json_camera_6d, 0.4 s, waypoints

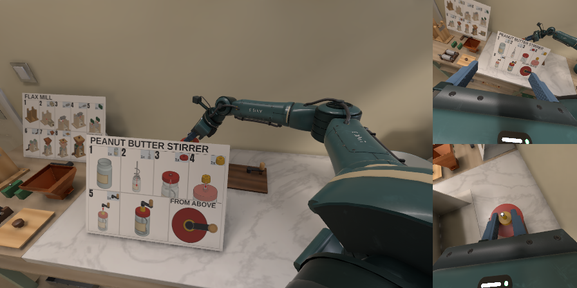R -106 -24 699, -67 47 57, 28 -55 79, 26. L -336 58 55, 4 -6 100, 100 0 -4, 110. Base. Head -37 35. Camera 538, 0 -82 -57
{"right": {"position": [-0.106, -0.024, 0.699], "rotation": [-0.683, -0.692, -0.236, 0.283, -0.548, 0.788], "gripper": 0.026}, "left": {"position": [-0.336, 0.058, 0.055], "rotation": [-0.001, -0.998, -0.056, 0.999, 0.002, -0.044], "gripper": 0.110}, "base": [0.000, 0.000, 0.000], "head": [-0.653, 0.604]}

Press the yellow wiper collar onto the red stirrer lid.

{"right": {"position": [-0.108, -0.024, 0.701], "rotation": [-0.699, -0.681, -0.220, 0.279, -0.543, 0.792], "gripper": 0.013}, "left": {"position": [-0.338, 0.056, 0.058], "rotation": [-0.002, -0.999, -0.053, 0.999, 0.001, -0.045], "gripper": 0.110}, "base": [0.000, 0.000, 0.000], "head": [-0.653, 0.604]}
